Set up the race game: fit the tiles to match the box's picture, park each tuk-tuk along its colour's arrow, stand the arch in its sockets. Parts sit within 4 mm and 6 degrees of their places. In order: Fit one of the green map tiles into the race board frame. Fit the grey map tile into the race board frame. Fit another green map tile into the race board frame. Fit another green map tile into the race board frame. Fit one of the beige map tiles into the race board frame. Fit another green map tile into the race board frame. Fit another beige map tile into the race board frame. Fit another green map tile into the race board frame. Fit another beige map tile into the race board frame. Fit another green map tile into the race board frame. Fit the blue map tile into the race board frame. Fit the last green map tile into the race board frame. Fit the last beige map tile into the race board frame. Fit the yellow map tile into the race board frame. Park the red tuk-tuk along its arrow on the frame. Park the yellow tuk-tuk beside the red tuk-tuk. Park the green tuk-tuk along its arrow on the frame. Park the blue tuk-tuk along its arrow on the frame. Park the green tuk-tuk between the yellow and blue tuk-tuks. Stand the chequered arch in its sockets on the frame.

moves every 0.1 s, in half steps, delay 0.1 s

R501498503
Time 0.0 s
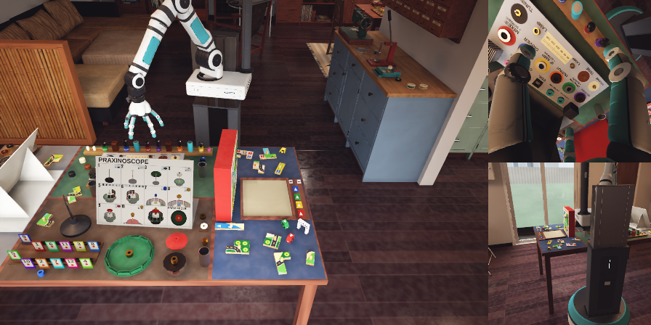C538 R381712598500600500599500484158t500410647i585472647m553573647r447573647l415472647e429578653

B500497501
B499490503
B498479506
B497468509
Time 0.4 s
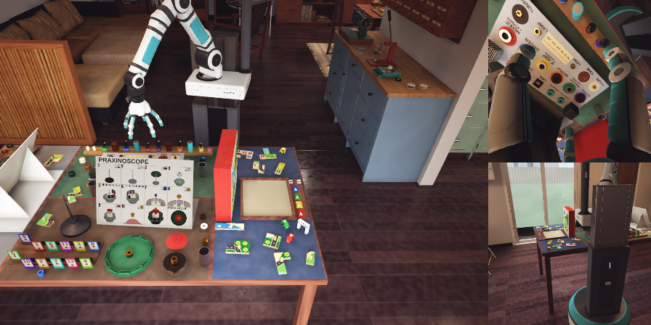C538 R380712598500600500599500484158t500410647i585472647m553573647r447573647l415472647e427577653

R492500503 B496458512
B495450515
B495445517
B495441518
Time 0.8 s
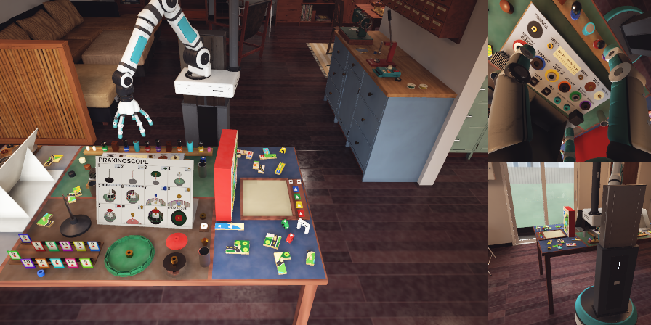C538 R365712600500600500599500488158t500410647i585472647m553573647r447573647l415472647e413578656

B495438518
B495437519
B495438518
B495441517
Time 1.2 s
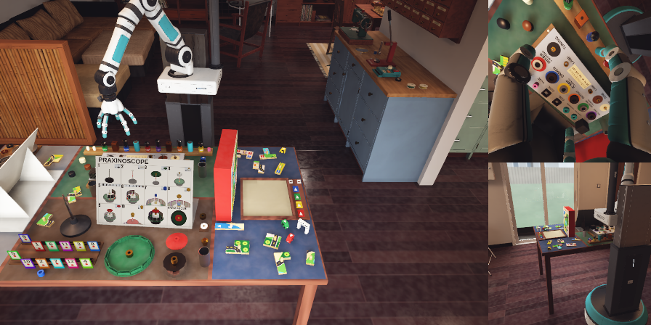C538 R345712601500600500600500494158t500410647i585472647m553573647r447573647l415472647e390578660

B495447516
B496454514
B496462512
B497471509
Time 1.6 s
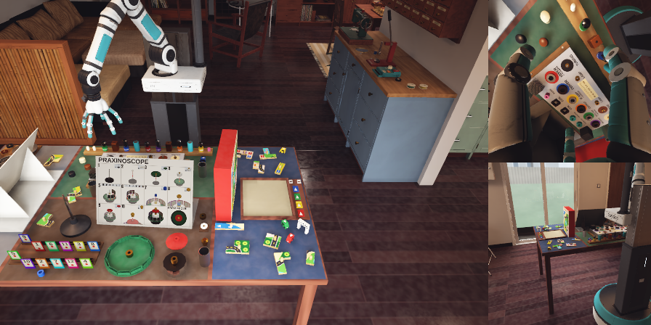C538 R328712602500600500600500498158t500410647i585472647m553573647r447573647l415472647e369578662

B498481506
B499491502
hold
hold
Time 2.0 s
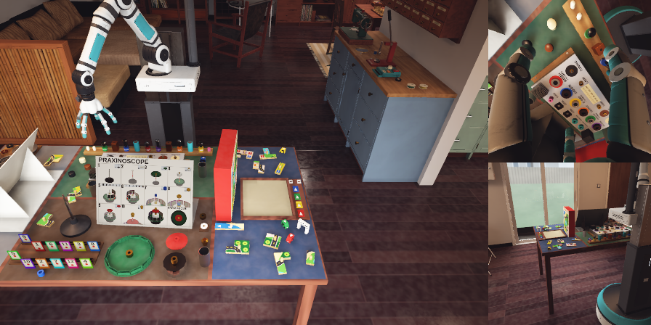C538 R323712602500600500600500499158t500410647i585472647m553573647r447573647l415472647e362577663

hold
hold
hold
R494498487500498500500t500503500i497501500m498498500r502498500l503501500
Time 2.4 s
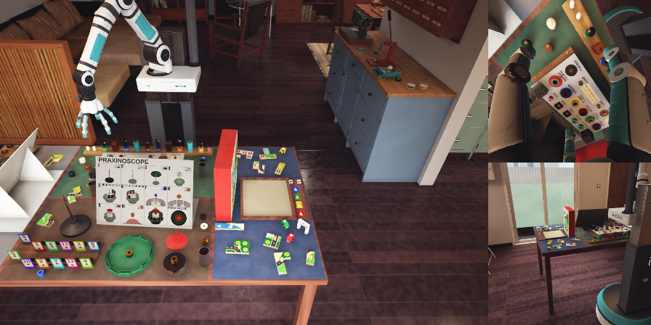C538 R324712602500600500600500499158t500410647i585472647m553573647r447573647l415472647e362578663

R487498467500494500500t500506500i494502500m496495500r504495500l506502500
R478500436500490500500t500509500i491503500m495493500r505493500l509503500
R467500408500486500500t500510500i491503500m494492500r506492500l509503500
R460500391500482500500t500509500i490503500m494491500r506491500l510503500
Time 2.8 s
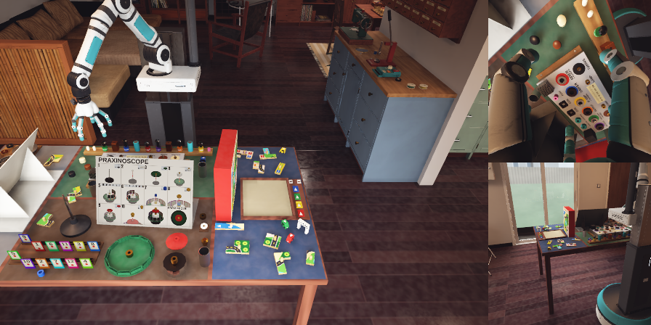C538 R320712592500600500600500505148t500418647i577475647m548566647r452566647l423475647e359581658

R458500385498478499500t500507500i490503500m494491500r506491500l510503500
R458504385497476501500t500505500i490503500m494491500r506491500l510503500
R459508388497474501500t500505500i490504500m494491500r506491500l510503500
R464520394497474501500t500506500i490504500m494491500r506491500l510504500
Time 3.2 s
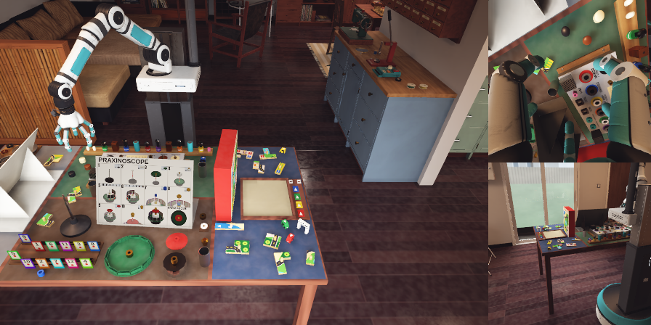C538 R310713567500600501598500521124t500428647i565479647m540555647r460555647l435479647e353594644

R466532404498476499500t500507500i490504500m493491500r507491500l510504500
R472548423498476499500t500508500i489503500m493491500r507491500l510504500
R477560442497476501500t500509500i489503500m493491500r507491500l511503500
R488558465497480501500t500509500i489503500m493491500r507491500l511503500
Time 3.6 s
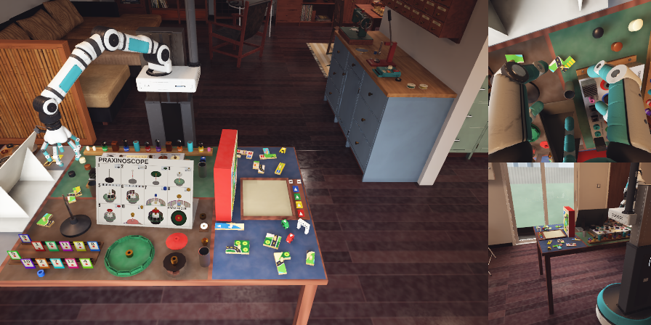C538 R304722548501600501592499539100t500437647i553483647m532544647r468544647l447483647e348614631

R495548485497484501500t500509500i489504500m493491500r507491500l511503500
R499532497497488501500t500509500i489504500m493491500r507491500l511504500
R500518500499492502500t500510500i489504500m493490500r507490500l512504500
R500506500t500510500i489504500m493490500r507490500l512504500
